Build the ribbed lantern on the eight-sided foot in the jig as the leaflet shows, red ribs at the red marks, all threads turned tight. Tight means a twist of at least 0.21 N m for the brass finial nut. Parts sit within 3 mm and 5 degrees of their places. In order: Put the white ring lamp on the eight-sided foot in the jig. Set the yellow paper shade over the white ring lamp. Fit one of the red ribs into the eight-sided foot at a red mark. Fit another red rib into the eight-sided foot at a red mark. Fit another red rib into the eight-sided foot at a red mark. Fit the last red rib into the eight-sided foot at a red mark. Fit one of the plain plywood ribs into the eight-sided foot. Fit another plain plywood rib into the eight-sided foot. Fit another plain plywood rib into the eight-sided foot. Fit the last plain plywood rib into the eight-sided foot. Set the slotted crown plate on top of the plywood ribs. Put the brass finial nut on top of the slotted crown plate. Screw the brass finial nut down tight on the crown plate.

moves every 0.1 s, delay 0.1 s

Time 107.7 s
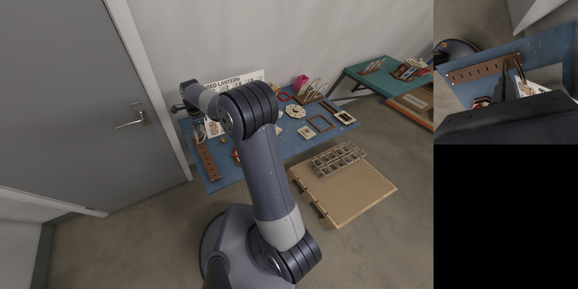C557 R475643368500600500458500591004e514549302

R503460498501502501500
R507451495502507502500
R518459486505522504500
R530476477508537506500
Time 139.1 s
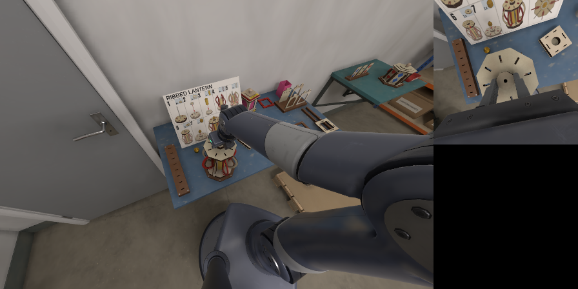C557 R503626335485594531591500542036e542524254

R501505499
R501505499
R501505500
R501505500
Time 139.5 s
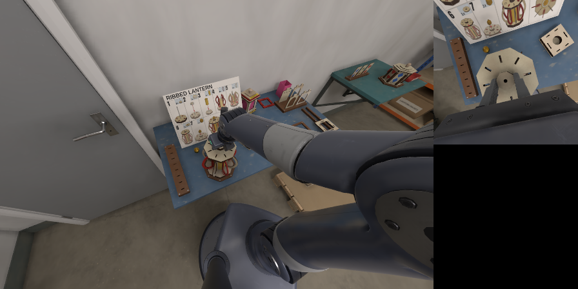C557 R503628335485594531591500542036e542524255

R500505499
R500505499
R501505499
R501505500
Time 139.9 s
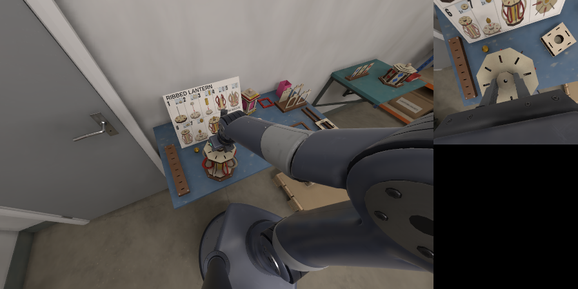C557 R502631335485594531591500542036e541524257

R501505500
R501505499
R501505499
R501505499
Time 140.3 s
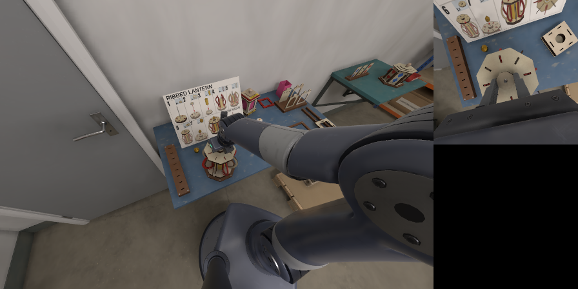C557 R503634335485594531591500542036e540524259

R501503499
hold
hold
R501501500500500500516
hold
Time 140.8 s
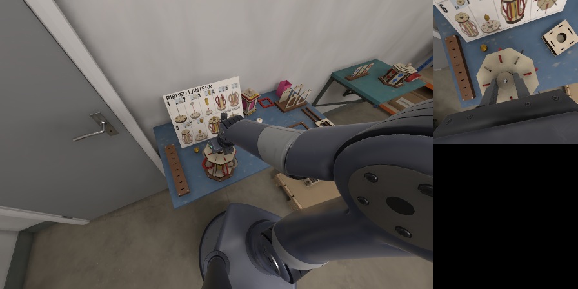C557 R503635335485594531591500542036e540524260

hold
hold
R500497499
R500488499
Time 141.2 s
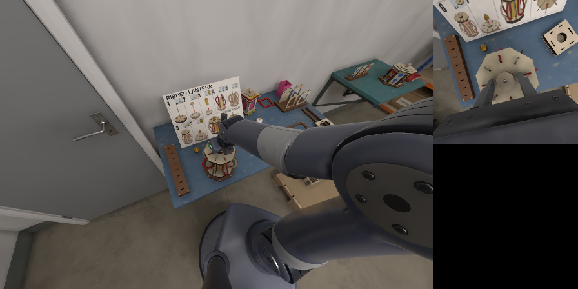C557 R503635335485594531591500542052e539524260

R499480501500501500500
R491476508500506502500
R480478516499511505494
R467491526495518507500
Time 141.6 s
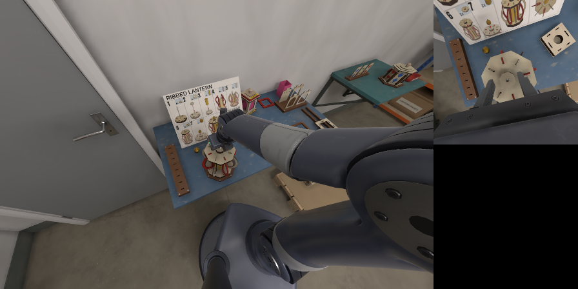C557 R502630335486594531591500541052e541524257

R458504534491524507500
R454510536486527503500
R456513533483527499500
R465522526482523495500
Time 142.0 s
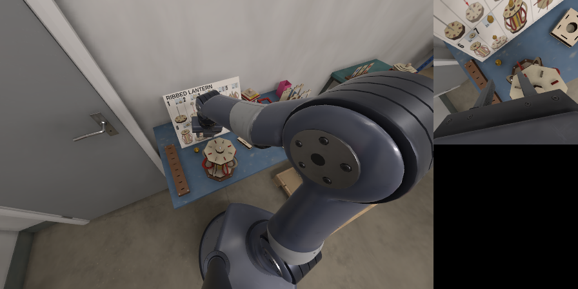C557 R484628349488597523599511506052e529529274

R474532519484518494500
R484546511489511495500
R493554504495505498500
R499556501
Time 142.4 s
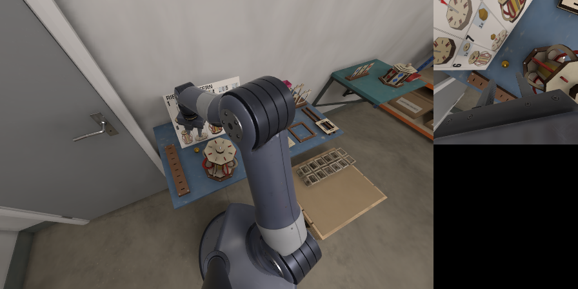C557 R472642358500600502597501477046e514544294

R500550500500501500500
R501536500
R500522500
R501509499
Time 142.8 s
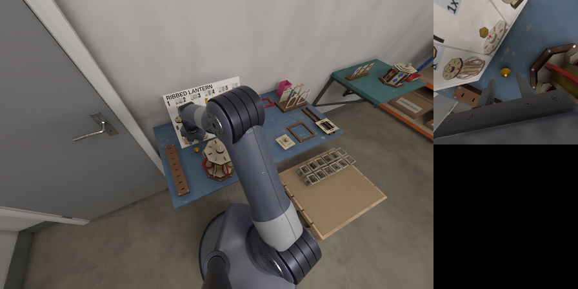C557 R471663358501600500597499475046e508553303

hold
hold
hold
hold
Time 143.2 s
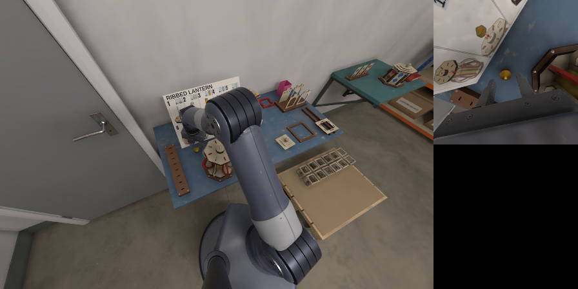C557 R471666359500600500597500475046e508554303

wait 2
R500501499500491500500
R500504499500481500500
R499507498500472500500
R499509497500467501500
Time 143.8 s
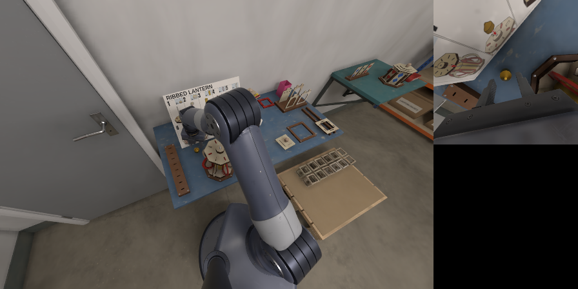C557 R471667358501600500600499494046e507555304

R500515497500474501500
R501520498500484500500
R500519499500493500500
R500512500500498500500
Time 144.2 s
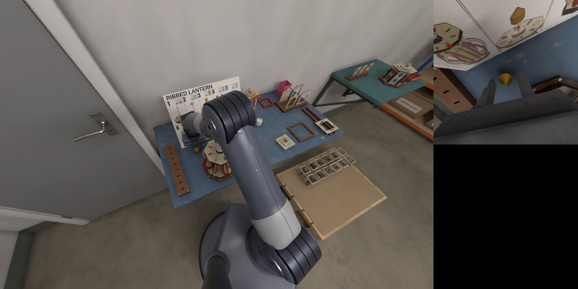C557 R470674358500600500596500527046e506558306

R501506499
hold
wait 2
R500499500500500500460
R500499500500500500460
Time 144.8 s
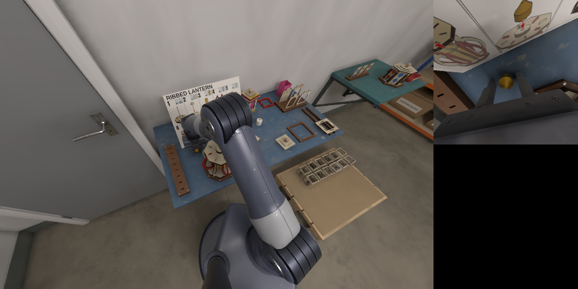C557 R470677358500600500596500527046e505560307

R501499499500500500460
R501499499500500500464
hold
hold
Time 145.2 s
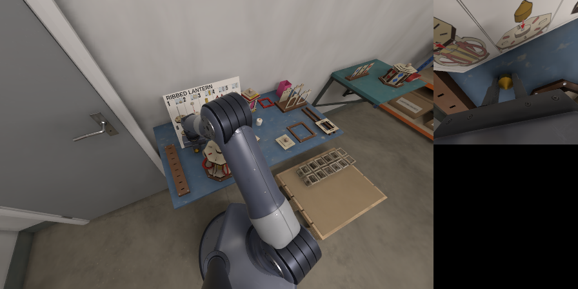C557 R470677358500600500596500527029e505560307

R501494499
R501484499
R501468499
R501452499500499500500
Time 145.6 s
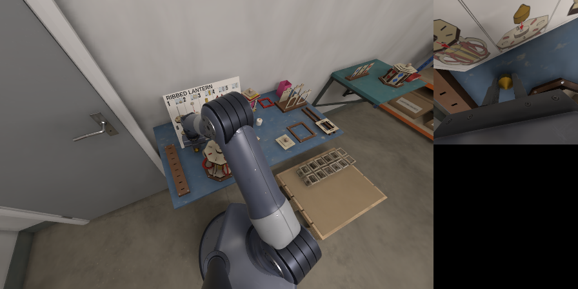C557 R470674358500600500596500527029e506558306

R501441499501496501500
R503436498502492501500
R506438495503484501500
R510443493506473502500
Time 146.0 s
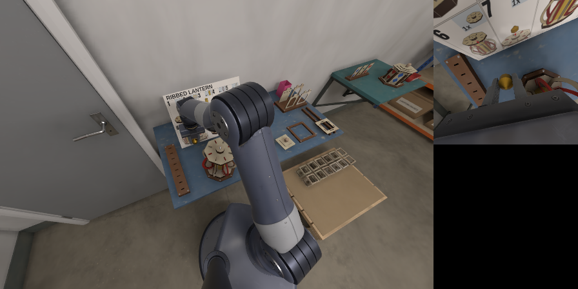C557 R471651357499600502594500533029e512547297

R514457490508462502500
R518474487510455501500
R519486486510451499500
R519488486509450497500
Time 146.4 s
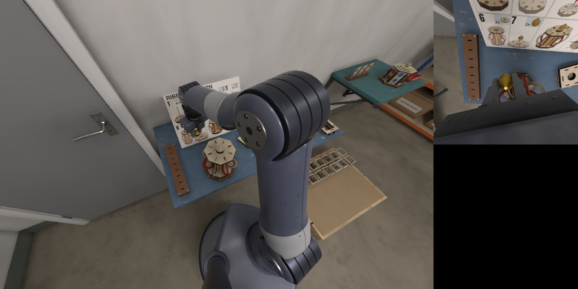C557 R476632353493599511565496576029e522535284

R519488485508449494500
R520488484507449493500
R521488483506448492500
R521488483504448490500
